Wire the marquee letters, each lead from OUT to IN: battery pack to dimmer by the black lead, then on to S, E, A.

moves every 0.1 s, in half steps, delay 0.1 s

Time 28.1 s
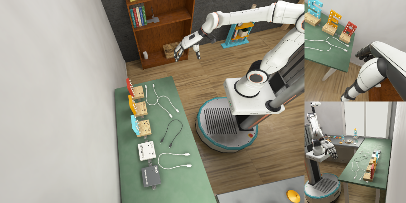C559 R539690454499600500400499502136t521485675i530648677m506649678r482650673l460647646e652598399

hold
Ri499500500m500498500
Ri497500500m500473498r500485502l500497502
Ri494500500m501437479r501441491l502469509
Ri493500499m502424446r502417458l509424494
Rm503448440r503433425l510416454
Rm502480459r502471437l506449436
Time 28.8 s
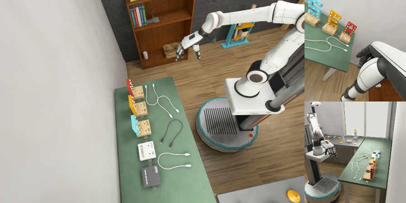C559 R539690454499600500400499502102t521484675i523645677m507571637r484571644l467584648e652598399

Rm501496485l501488453
R500500500m500499491r501500493l500501482
Ri500501500r500501497l501501493
R497502493t500506501i500496500l501501495
R493506484498500502500t500511501i500490500
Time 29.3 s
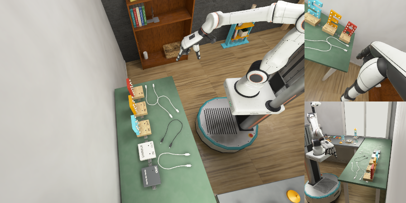C559 R539690453499600500400499502097t521485675i522643678m509562606r486557595l470555587e652598399

R489512474496500501500t500514501i500488500
R482516462494500501500t500513500i500489500
R479520449492502501500t500512500i500488500
R474524440491502503500t500512500i500489500
R469528433491502503500t500512500i500489500
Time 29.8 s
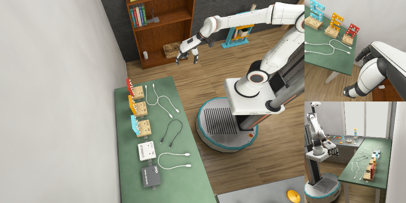C559 R534694443499600495400499503065t522506677i522623678m509562606r486557594l470556584e652598400

R468530427489502504500t500511500i500488494
R467530423489502504500t500509498i500488488
R467530423489502504500t500509493i501489481
R468530421487502504500t500510485i501490485
R468530421487504504500t501507486i502490492
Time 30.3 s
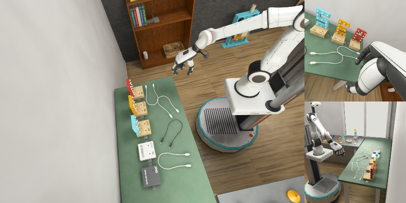C559 R525703423497599486400498505037t522524672i523602661m509562606r486557594l470556584e647597403

R469530423489504502500t500504491i501490498
R470530421489504502500t501507492i501494500
R470528421489504504500t502512494i501496500
R470528421489504504500t502510496
R470528419489504502500t501507499
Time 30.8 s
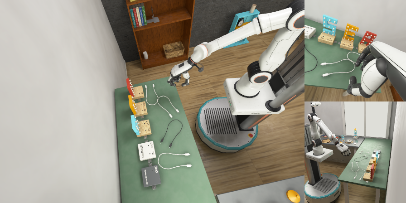C559 R516711401496597477400498508017t524538655i525592657m509561605r486557594l470556584e639598405

R470526417489506502500t500502500
R470526417491506503500t500501500
R472526420491506503500t500498499i500498499
R472526420489506502500t500503498i500494497m500500497r500500497l501500498
R472524418491506503500t500501500i499500500m500501500r500499500l501500500
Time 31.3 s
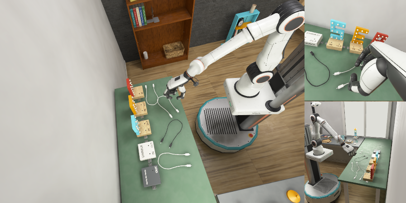C559 R508720379495595470401499513013t524541654i525590656m509561605r486557594l470556584e626599403

R472524418491506503500r500500501l500500501
R473524416491508503500t500500501
R472522418491508503500m500500501
R474522418491508503500
R474522418493508503500
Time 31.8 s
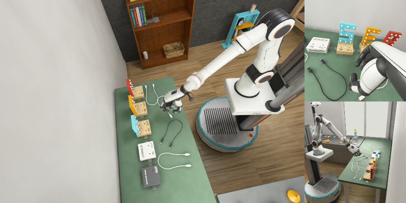C559 R500728356492593463402499519012t524543655i524591657m509562605r486557594l469556585e613604396

R473524416493510503500
R473524416491510503500
R474526418491510503500
R473528422491510504500
R473534422491512504500
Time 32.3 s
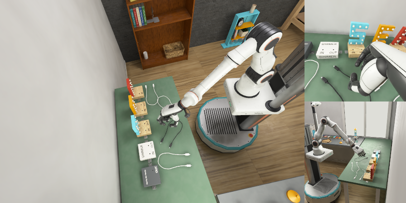C559 R493737334488590458404500527012t524543655i524591657m509562605r486557594l469556585e601611385

R476536431491512503500
R481536446491512503500
R486534467493508503500
R489528484495504503500
R492522497
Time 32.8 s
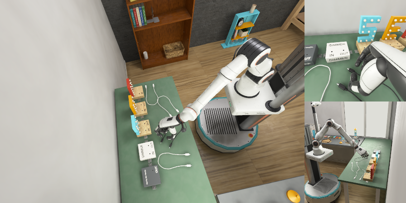C559 R487747319483587454406501535012t524543655i524591657m509562605r486557594l469556585e593620376

R497516504
R499510506
R499506504
hold
R502498502
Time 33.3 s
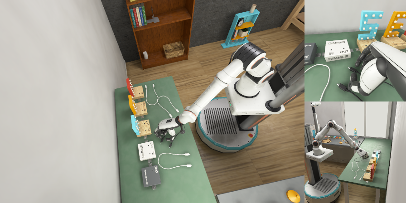C559 R486751319482586453406500535012t524543655i524591657m509562605r486557594l469556585e591622375

hold
R502498502
hold
hold
hold
R503496505
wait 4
R498500500
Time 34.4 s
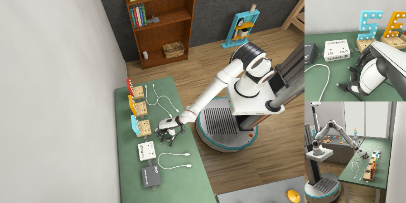C559 R486751319482586453407500536012t524543655i524591657m509562605r486557594l469556585e591622375

R496502499
R494504499
R494504501500502500500
R494504501
R494504499
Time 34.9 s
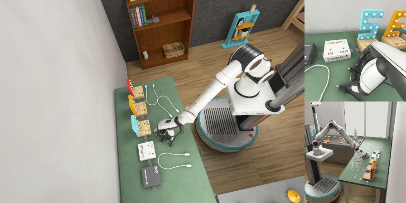C559 R485753319482587453407500536012t524543655i524591657m509562605r486557594l469556585e590623374

R496504501
R498504502
R497504504
R499504504
R500504502
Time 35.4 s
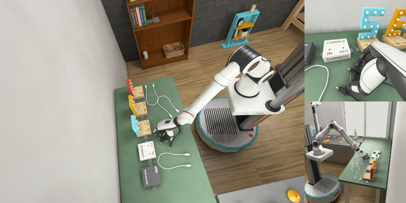C559 R483755319482587453407500536012t524543655i524591657m509562605r486557594l469556585e588625374

R502506500
R502508500
R502508502
R502506502
R502508502
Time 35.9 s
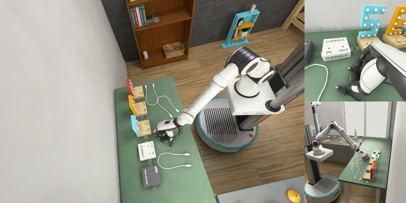C559 R483757319482587453407500536012t524543654i525590656m509562605r486557594l469556585e587626373

R502498502
hold
hold
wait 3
R504498501
Rt500503500i500497500
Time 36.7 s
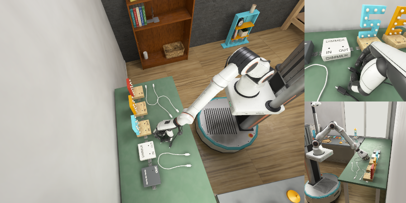C559 R483757319482587453407500536012t524543654i524591656m509562605r486557594l469556585e587626373

Rt500505500i501495500
hold
Rt500503500i501495500
Rt500502500i500495500
Rt500502500i500495500
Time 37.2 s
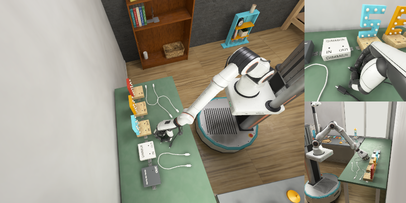C559 R483757319482587453407500536003t525548654i526584657m509562605r486557594l469556585e587626373

R500498502t500503500i500495500
Rt500503500i501495500
Rt500500499i500499499
Rt500502498i500497498m500500498r500500498l501500498
Rt501505497i501495496m500499495r500500496l501501496
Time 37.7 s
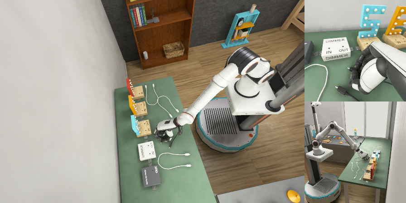C559 R483757319482587453407500536001t525549654i526581657m509562605r486557594l469556584e587626373

Rt500503499i500497498r500500496
Ri500498499m500500495r500500496l501501496
Rm500500495r500500496l501501497
Rr500501496l500501497
Rm500500496r500501496l500501497
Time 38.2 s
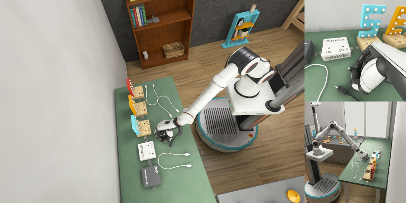C559 R483757319482587453407500536000t524550654i526580656m509561597r486558587l470557578e587626373

hold
Rt501504499i501496499m500501498r500501497l500500498
R502492502t501507498i501494497m500502498r500502498
R502486502t501508497i501492496m500501497r500501497l500501498
R502480500502498500500t501508497i501491496m500501497r499501497l501501498
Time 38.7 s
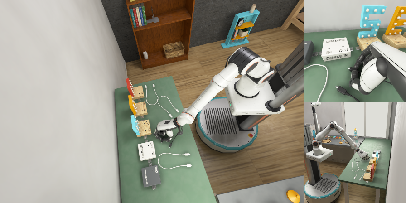C559 R483755319482587453407500536000t524551654i526580656m509563592r486559582l469558575e588625374

R502476498506494503500m500501497r499501497l501501498
R501470494511488508500r500502498
R500466490514482513500l500500499
R501468484518478515500t502509496i502491495r500501499
R499470482519476518500t502511495i502489494
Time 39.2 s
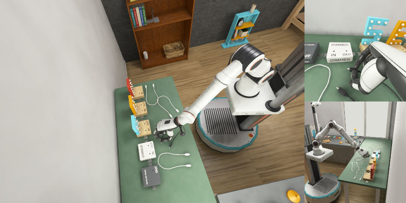C559 R483749317480590461403489524000t524551654i526579657m509564589r486561580l469559573e591622374

R498470479519476518500t502513495i502487493
R498472477517474517500t502515494i503486492
R496474475517474517500t502516493i503484491
R495476473519472520500t503518491i504482489
R492476468518470522500
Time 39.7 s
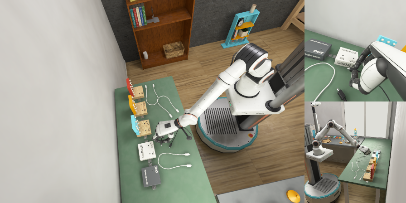C559 R481742311473592473405470496000t524551654i526579657m509564589r486561579l469559572e593621373

R492478464520470522500
R491480462520468522500
R489480459522466524500
R487478457522464526500
R486480453524462527500
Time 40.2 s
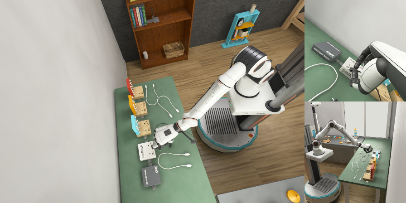C559 R477736300459590482420456459000t524551654i526579657m509564589r486561579l469559572e592624370

R485482450525460529500
R485482448525458531500
R487484451525458529500
R488486453525460529500
R489490457523464529500
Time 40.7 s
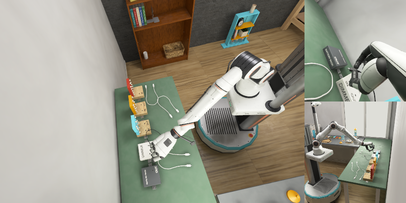C559 R472732286442580487455455423000t524551654i526579657m509564589r486561579l469559572e588629367

R489492459523464529500
R491492462524464527500
R490494464523466529500
R492498466523466529500
R494500466523466529500
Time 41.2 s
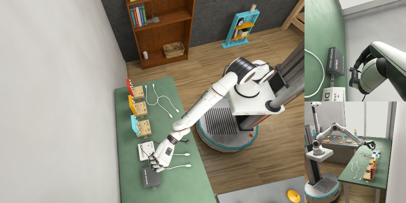C559 R468730275426566484494470405000t525551654i526579657m509564589r486561579l469559572e584635365

R495502471523468529500
R496504477522470526500
R497506485518474524500
R498506489515478521500
R501514494510484514500
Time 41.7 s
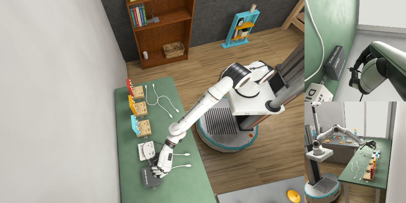C559 R466732269417551475524492403000t525551654i526579657m509564589r486561579l469559572e581640363

R501518496506490509500
R502518500
R502514502t503516492i504484490m500500499
R502504502498500498500t502512495i502488493r499501499l500501499
Rt501507497i498492495m500501498
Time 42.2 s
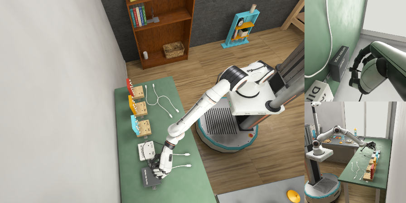C559 R466736268417549473528496404000t525552654i532579656m509564589r486561579l468559572e579643362

R502496502m500500499
Rt502507497
Ri501492496m500500501
Rm500500501
hold
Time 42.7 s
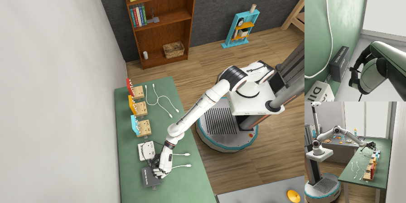C559 R466736268417549473528495404000t525551654i526579656m509564588r485562579l468560572e579643362

Rt501509497i502491496l501499501
R500502500502500502500t501509496i502491495
R500510500
R500514500504500503500i501490495l501500500
R500512500503502505500
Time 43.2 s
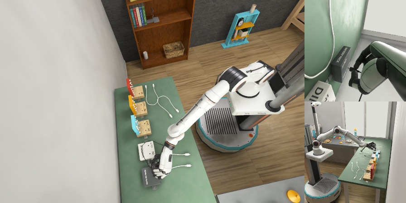C559 R465738268416548474528498404000t525551654i526579656m509564589r485562579l468559572e579645362

R500510500
R502510500
R502508502
R504510503
Rt502511495i502489494
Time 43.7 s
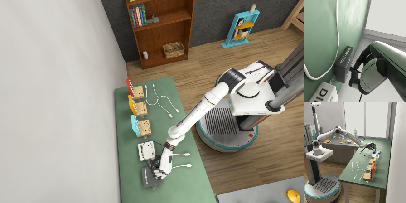C559 R465741267415547475528498404000t525551654i526579656m509564589r485562579l468559572e578647361

R502506502t502513494i502487493
Rt503515493i503485492
Rt503517492i504483490
Rt503521490i504480488
R501506504t504522489i505479487
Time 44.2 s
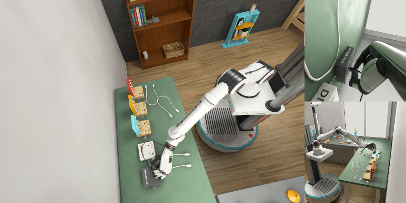C559 R465741267415547475528498404000t525551654i526579656m509564589r485562579l468559572e578647361

R501506506498500500500
R499510506
R499512506
R501514504
R501516504
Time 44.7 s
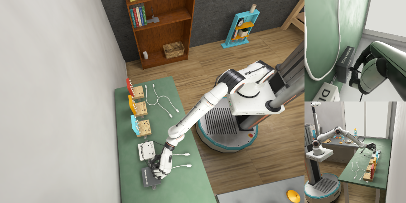C559 R465741268415547474528497404000t525551654i526580656m509564589r485562579l468559572e578647361

R501518504
R503520507500500498500
R503522507
R501522504
R501516504500500500500
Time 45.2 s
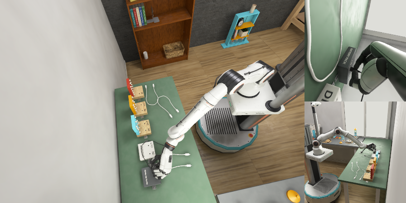C559 R465743267416547474528496404000t524552654i526580656m509564589r485562579l468559572e577648361

R501516506
hold
hold
R501504504
R502496502
R502494502
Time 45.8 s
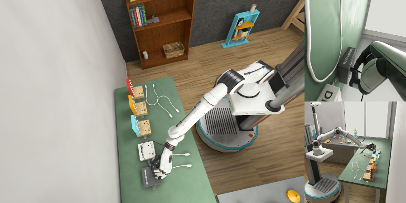C559 R465743267416548474528496404000t524552654i526580657m509564589r485562579l468559572e578648361

hold
Rt504517492i504482490
Rt503513494i503486492m500501498r500501498l500501499
Rt502508496i502491495r500501499
Rt501503499i501497499m500499500r500500499
R502498502t499500500i500501500m500499502r500499501l501499501
Rt499499500
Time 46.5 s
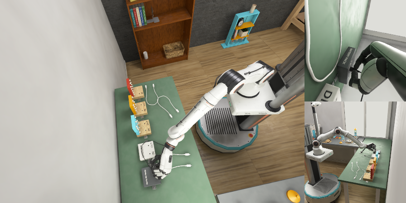C559 R465742267416547474528496404000t525551654i526580657m509564588r485562578l468560571e578648361

R502498502t499498500i499502500
R502496502t500497500
R504494503t500494500i499507499m500499502r500499502l500499502
R509496504t500493500i499510499m500499508r500496504
R515496505t500496500i499507499m500497511r500497508l501497507
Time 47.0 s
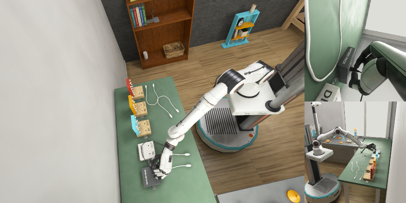C559 R466742268416547474528496404008t524546654i525586656m509563590r486560580l468559573e578647361

R523492508m500498510r500499506l501499504
R530486512i500499500m500500507r500500504l502498507
R540474513m500501505r500500503l501499506
R550460515500502500500r500500503l501499505
R565440522500512490500r500500503
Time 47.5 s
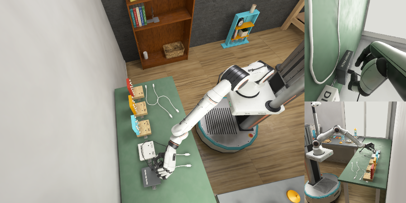C559 R473738270416547474528496404012t524543654i525591656m509562604r486558589l469555583e583637363

R574426528498524477500r500500503l501500501
R570420527498534467500r500500503
R558430527501542462500
R546436527501546460500
R538446527501544462500r500499501
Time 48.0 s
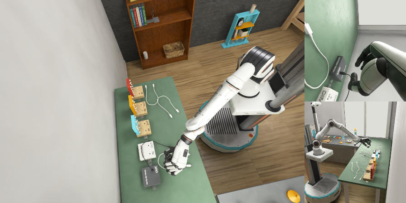C559 R491722278426567494499491400012t524543654i525590656m509562605r486558593l470555584e602617369

R531458522500534467500
R521468516500526476500
R512474514501522482500
R511472516501522484500
R515472517501524482500
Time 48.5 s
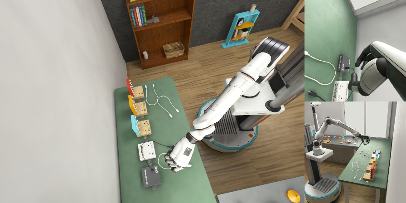C559 R498714284445583512470494405012t524543654i525590656m509562605r486557594l470555584e608613371

R516472515499522482500
R514478513499518484500
R512480510500516488500
R508486510501512492500
R505490505501506496500
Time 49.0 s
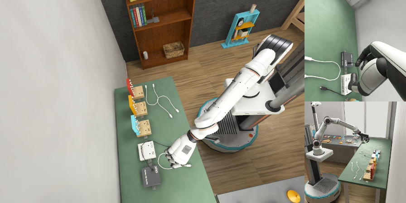C559 R502709287461590519453499412012t524543654i525590656m509562605r486557594l470555584e610612372

R503496505
R504498503500502498500
hold
R502498502500500500500
Rt503501501i500503502m499500501
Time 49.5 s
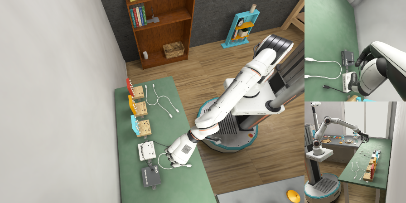C559 R503708288463591521451500413012t524543654i525590656m509562605r486557594l470555584e610612372

Rt528515503i498523510m499501517r500499505l500500501
Rt556539495i497562510m497530558r498507539l500499517
Rt562562476i506590491m495600567r492559574l491521551
Rt536573458i510581471m498643521r491623553l478578557
Rt495567456i512539479m501611482r491634498l472613516
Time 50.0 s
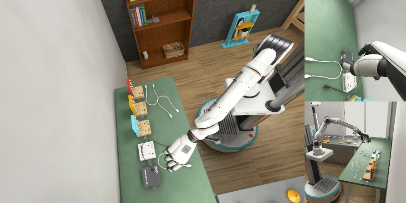C559 R503708288463591520451500413050t598619625i530694647m505687669r477651671l452607649e610612372

Rt488539471i509513489m502549474r496577475l483590482
Rt491515489i505503498r500520487l494534481
Rt503492506i495480518m499480514r501494505l497504496
Rt494473517i487434538m499416526r503446524l501477515
Rt478454518i489391534m501366486r507384501l514425517
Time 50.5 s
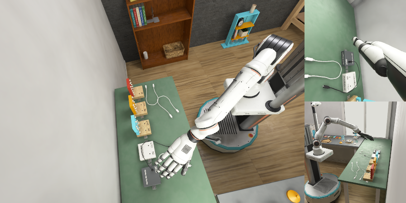C559 R503708288463591521451500413019t584633617i529672666m505675673r477678660l441662632e610612372

Rt460443505i496401513m504387437r509379450l525394477
Rt458448491i500444498m505446434r507428428l521421444
Rt471465493i500482496l515470451
Rt485483494i500495499m500499490l504497476
Rt493497496i500494498r500500493
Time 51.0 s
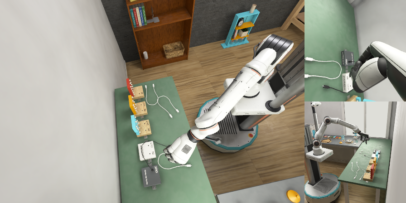C559 R503708288463591520452500413000t532564617i524572678m509562606r486557599l468555588e610611372

R500500502500500502500t498499498i500495499l500500495
R497508504499496508500t498499498
R497518506498492512500r500500499
R494528509497488516500
R495530507497486516500t500500499
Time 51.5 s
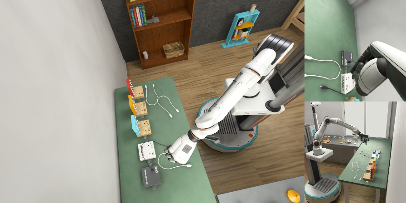C559 R501712288455587517456495410000t530563615i524567677m509562605r486557594l468555585e610611372

R497522506496488511500
R499510504497490506500
R499508506497492504500
R499508506497492504500
R497510506497492504500
